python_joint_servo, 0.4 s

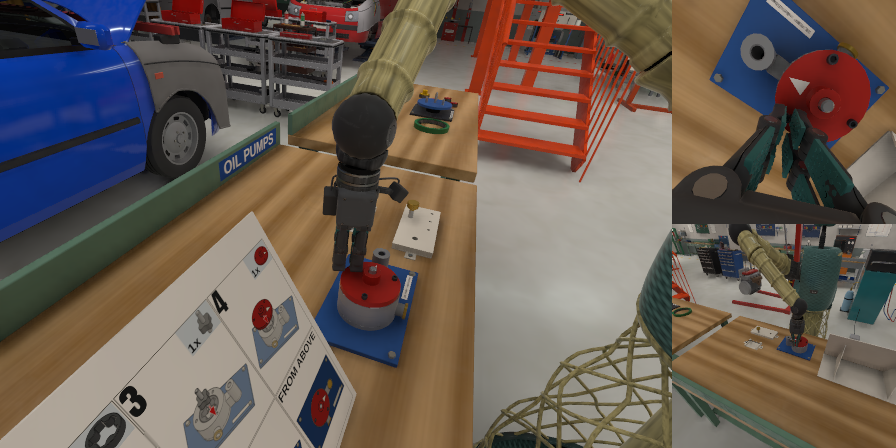R joints 123 24 43 114 -70 -51 -118, 652 -60 92, 0 1 -100, -14 99 1, 8. Torso joints 674. Base. Camera 633 423 477, 8 -83 -55, -99 -14 8
arm.servo_j([2.145, 0.418, 0.753, 1.992, -1.220, -0.892, -2.058])
arm.gripper.move(0.008)
torso.move(0.674)
base.move(0.000, 0.000, 0.000)

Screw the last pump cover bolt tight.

arm.servo_j([2.233, 0.342, 0.623, 2.005, -1.106, -0.769, -1.246])
arm.gripper.move(0.005)
